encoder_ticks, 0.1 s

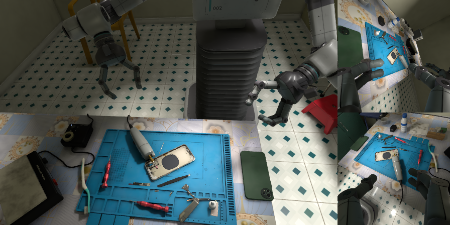R joints 3 62 25 115 -96 67 -106, 577 -371 183, 58 39 -72, 49 -87 -8, 69, tips 0 -46 146, 12 40 147, -12 40 147. L joints 37 20 -16 106 -119 63 -65, 648 22 167, 49 -76 -43, -24 -60 77, 50, tips 0 40 140, 12 -27 131, -12 -27 131. Torso joints 122. Camera 1077 -134 632, -67 -14 -73, -12 99 -8
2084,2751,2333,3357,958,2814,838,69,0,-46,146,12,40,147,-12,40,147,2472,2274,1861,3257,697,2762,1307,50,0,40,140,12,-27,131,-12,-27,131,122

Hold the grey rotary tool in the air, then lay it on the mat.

2215,2824,2169,3307,969,2794,843,67,0,-43,146,12,41,147,-12,41,147,2504,2245,1841,3218,669,2780,1363,34,0,29,130,12,-21,131,-12,-21,131,123
